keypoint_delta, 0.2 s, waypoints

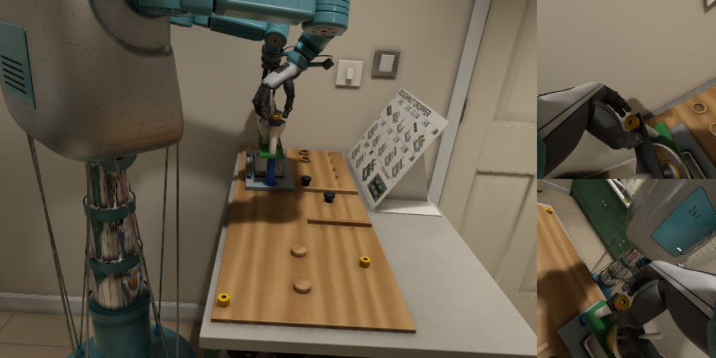R 37 301 1107, 0 100 0, -93 0 -37, 45, tips 15 17 124, 21 77 125, 4 76 125. L 25 301 1360, 0 100 0, 20 0 -98, 44, tips 15 -17 124, 21 -76 125, 4 -76 125. Base. Camera 532, 3 41 91, 100 -7 0

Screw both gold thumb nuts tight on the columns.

R500500500496500499504500502t500502500i500498500m500498500 L500501500499499504501499495t500498500i500502500m500502500 B500500500
